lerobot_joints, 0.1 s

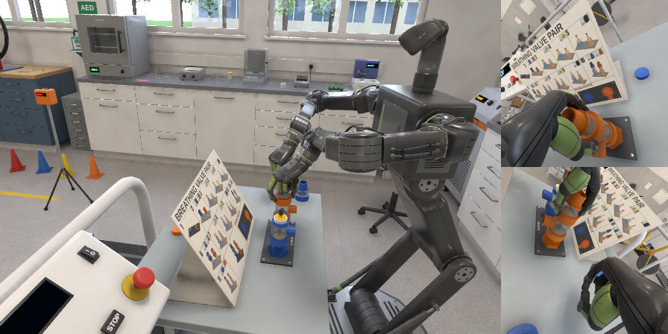R joints 68 57 -85 124 -128 53 -146, 424 -139 109, 1 0 -100, 77 64 1, 0, tips 18 40 103, 20 53 106, 7 46 60, -10 44 54, -22 43 49. L joints 94 23 -106 116 52 -88 111, 451 51 144, -1 1 -100, -97 -23 1, 51, tips 16 -14 125, 24 -80 125, 6 -80 125, -10 -40 63, -21 -39 57. Torso joints 465. Base. Camera 648 983 692, -8 -90 -43, -100 8 3
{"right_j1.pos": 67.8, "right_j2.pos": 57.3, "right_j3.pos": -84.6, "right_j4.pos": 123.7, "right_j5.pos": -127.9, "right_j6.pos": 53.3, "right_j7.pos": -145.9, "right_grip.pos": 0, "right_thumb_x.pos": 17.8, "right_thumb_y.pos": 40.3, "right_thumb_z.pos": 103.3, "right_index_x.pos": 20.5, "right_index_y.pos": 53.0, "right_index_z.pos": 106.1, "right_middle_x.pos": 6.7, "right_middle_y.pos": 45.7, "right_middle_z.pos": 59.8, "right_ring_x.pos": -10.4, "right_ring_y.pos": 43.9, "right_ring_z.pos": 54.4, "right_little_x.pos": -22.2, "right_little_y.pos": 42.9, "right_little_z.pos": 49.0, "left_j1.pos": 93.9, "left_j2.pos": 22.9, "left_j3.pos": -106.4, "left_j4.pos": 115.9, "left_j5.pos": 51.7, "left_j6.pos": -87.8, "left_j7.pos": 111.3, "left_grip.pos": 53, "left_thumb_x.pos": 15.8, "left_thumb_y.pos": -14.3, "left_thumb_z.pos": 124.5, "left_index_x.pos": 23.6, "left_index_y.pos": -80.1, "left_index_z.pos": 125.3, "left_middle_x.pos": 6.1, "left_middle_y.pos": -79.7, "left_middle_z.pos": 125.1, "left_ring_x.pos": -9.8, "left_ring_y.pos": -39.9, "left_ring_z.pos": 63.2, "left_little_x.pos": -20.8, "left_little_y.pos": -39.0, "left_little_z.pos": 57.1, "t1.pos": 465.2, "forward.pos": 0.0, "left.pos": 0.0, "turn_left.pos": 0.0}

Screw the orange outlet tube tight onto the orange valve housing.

{"right_j1.pos": 67.9, "right_j2.pos": 57.4, "right_j3.pos": -84.6, "right_j4.pos": 123.7, "right_j5.pos": -127.7, "right_j6.pos": 53.2, "right_j7.pos": -146.0, "right_grip.pos": 0, "right_thumb_x.pos": 17.8, "right_thumb_y.pos": 39.3, "right_thumb_z.pos": 103.3, "right_index_x.pos": 20.5, "right_index_y.pos": 54.0, "right_index_z.pos": 106.1, "right_middle_x.pos": 6.7, "right_middle_y.pos": 44.7, "right_middle_z.pos": 64.8, "right_ring_x.pos": -10.4, "right_ring_y.pos": 41.9, "right_ring_z.pos": 57.4, "right_little_x.pos": -21.2, "right_little_y.pos": 40.9, "right_little_z.pos": 53.0, "left_j1.pos": 94.9, "left_j2.pos": 31.8, "left_j3.pos": -108.1, "left_j4.pos": 118.9, "left_j5.pos": 48.2, "left_j6.pos": -67.9, "left_j7.pos": 85.7, "left_grip.pos": 37, "left_thumb_x.pos": 16.5, "left_thumb_y.pos": -35.2, "left_thumb_z.pos": 121.5, "left_index_x.pos": 22.8, "left_index_y.pos": -68.3, "left_index_z.pos": 124.3, "left_middle_x.pos": 6.1, "left_middle_y.pos": -67.9, "left_middle_z.pos": 123.2, "left_ring_x.pos": -9.8, "left_ring_y.pos": -40.0, "left_ring_z.pos": 60.8, "left_little_x.pos": -20.0, "left_little_y.pos": -39.1, "left_little_z.pos": 54.7, "t1.pos": 464.9, "forward.pos": 0.1, "left.pos": 0.0, "turn_left.pos": 0.0}
